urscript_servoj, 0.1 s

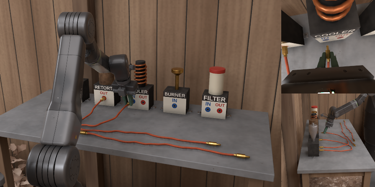R joints -36 43 72 -7 43 18, 633 318 54, 35 15 -93, 39 -92 0, 14. Torso joints 345. Base. Camera -311 -729 589, 66 68 -33, 71 -70 -1
servoj([-0.6338, 0.7540, 1.2548, -0.1250, 0.7553, 0.3076])
rq_move(222)
set_torso([0.345])
set_base([0.000, 0.000, 0.0000])

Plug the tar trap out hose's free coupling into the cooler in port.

servoj([-0.6232, 0.7836, 1.2140, -0.0810, 0.7602, 0.2003])
rq_move(254)
set_base([0.000, 0.000, -0.0004])
